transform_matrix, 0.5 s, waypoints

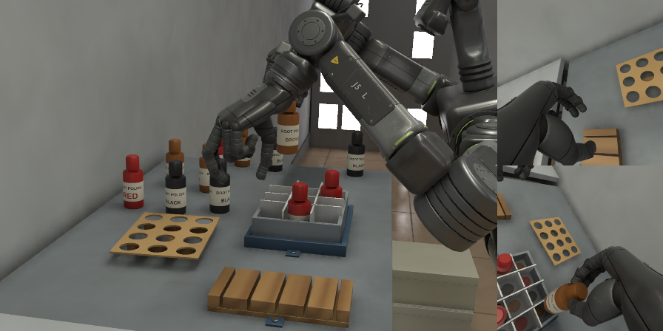R 456 149 1041, 0 0 -100, 83 56 0, 19, tips 14 28 124, 23 62 126, 5 63 125, -10 43 56, -22 42 51. L 479 466 983, 0 0 -100, -91 -42 0, 44, tips 15 -17 124, 24 -76 125, 7 -77 125, -10 -40 66, -22 -39 59. Base. Camera 282 1369 1243, 19 -95 -26, -98 -21 2
right matrix: -0.556 0.832 0.003 0.456 0.832 0.556 -0.001 0.149 -0.003 0.002 -1.000 1.041; gripper: 0.019; thumb: 0.014 0.028 0.124; index: 0.023 0.062 0.126; middle: 0.005 0.063 0.125; ring: -0.010 0.043 0.056; little: -0.022 0.042 0.051
left matrix: 0.423 -0.906 0.000 0.479 -0.906 -0.423 -0.004 0.466 0.004 0.002 -1.000 0.983; gripper: 0.044; thumb: 0.015 -0.017 0.124; index: 0.024 -0.076 0.125; middle: 0.007 -0.077 0.125; ring: -0.010 -0.040 0.066; little: -0.022 -0.039 0.059
base: 0.000 0.000 0.000

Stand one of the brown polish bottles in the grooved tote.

right matrix: -0.699 0.715 -0.002 0.369 0.715 0.699 -0.001 0.226 0.000 -0.002 -1.000 1.016; gripper: 0.004; thumb: 0.018 0.054 0.115; index: 0.021 0.046 0.121; middle: 0.006 0.052 0.120; little: -0.021 0.041 0.052
left matrix: 0.421 -0.907 0.000 0.479 -0.907 -0.421 -0.001 0.465 0.001 0.000 -1.000 0.982; gripper: 0.045; little: -0.022 -0.040 0.059
